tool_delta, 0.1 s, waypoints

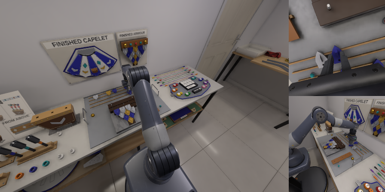R -139 618 672, 0 100 -1, -88 -1 -47, 21. Base. Camera 675, 0 72 70, 100 0 0

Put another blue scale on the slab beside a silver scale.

R500500519500500500500 B500500500
